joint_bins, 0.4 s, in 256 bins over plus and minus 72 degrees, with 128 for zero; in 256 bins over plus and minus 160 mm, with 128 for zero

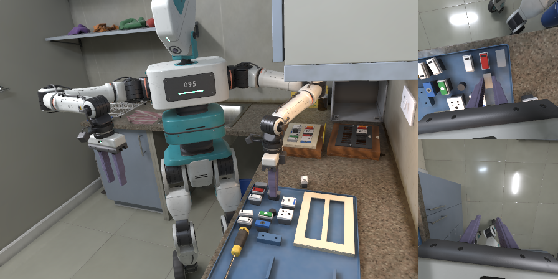R joints 107 63 -102 111 98 -90 -95, 420 -301 174, 0 0 -100, -61 -79 0, 46. L joints 82 51 -96 105 82 -79 114, 444 237 38, 0 0 -100, -86 51 0, 22. Torso joints 383. Base. Camera 1340 -59 666, -92 8 -39, 14 98 -11

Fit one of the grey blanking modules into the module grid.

128 128 128 128 128 128 128 91 132 129 128 130 131 125 128 0 128 128 128 128
